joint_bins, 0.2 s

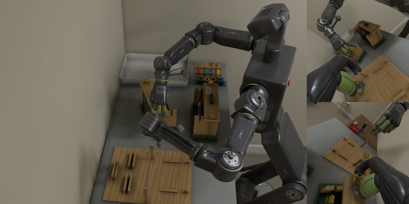R joints 92 -1 -97 71 -62 54 138, 426 180 173, 1 0 -100, -26 97 0, 30, tips 14 24 124, 24 69 125, 6 70 125, -10 41 61, -21 40 56. L joints 122 93 -111 102 125 -87 -66, 340 408 244, 0 1 -100, -20 98 1, 31, tips 15 -24 124, 23 -70 125, 6 -69 125, -10 -40 66, -21 -39 59. Torso joints 449. Base. Camera -61 1376 1390, 30 -68 -67, -92 -40 -1

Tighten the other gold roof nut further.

122 120 136 108 137 150 92 81 128 128 128 128 128 128 128 128 128 128 127 129 128 128 129 128 128 128 128 128 128 128 81 128 128 128 128 128 128 128 128 128 128 128 128 128 128 128 128 128 128 128
